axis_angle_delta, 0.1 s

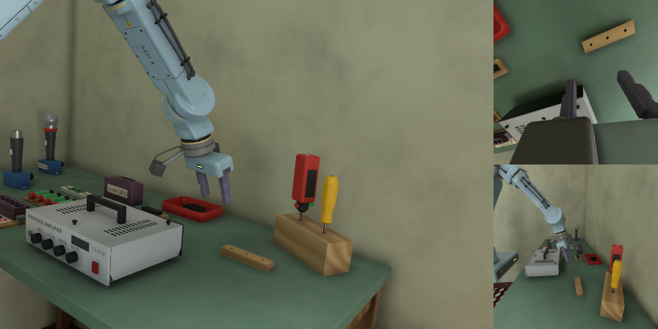R 592 -144 142, 32 -7 -94, -17 -99 1, 56. Base. Camera -45 -663 352, 82 55 -18, 57 -82 10

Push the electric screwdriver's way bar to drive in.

position: 4.7 -2.2 0.8; rotation: -0.18 -0.75 -0.64 9.4
base: 0.0 0.0 0.0
